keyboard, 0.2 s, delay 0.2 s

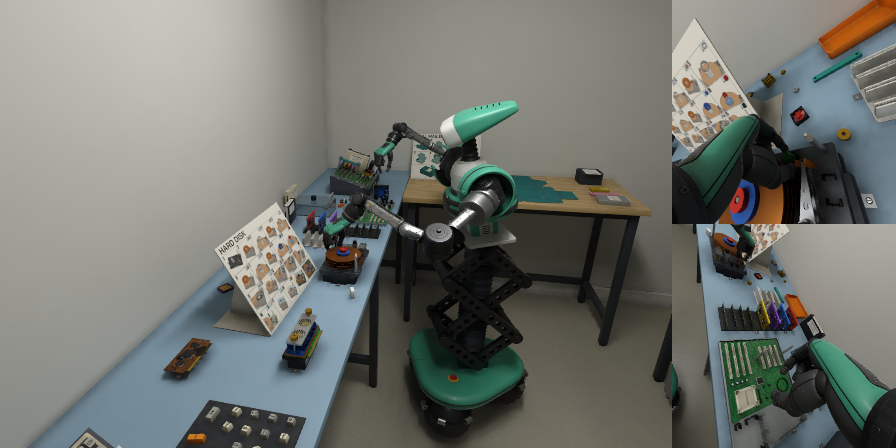R 224 536 2057, 0 100 0, -85 0 -52, 15, tips 15 26 124, 16 68 125, 6 44 75, -10 40 66, -21 39 60. L -27 691 1490, -2 100 0, 99 2 10, 9, tips 15 -30 125, 15 -64 126, 7 -44 69, -10 -40 62, -21 -39 56. Base. Camera 762, -1 37 93, 100 2 0

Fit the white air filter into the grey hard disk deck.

R> x1 L> r3
